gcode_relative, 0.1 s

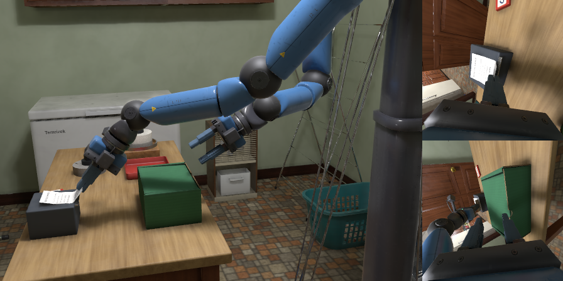R 450 35 1003, 86 15 -49, -49 -9 -87, 42. L 744 128 954, 64 12 -76, -75 -14 -65, 0. Base. Camera 457 1153 1351, -4 -96 -27, -100 4 -2

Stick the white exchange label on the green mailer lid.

G4 P0
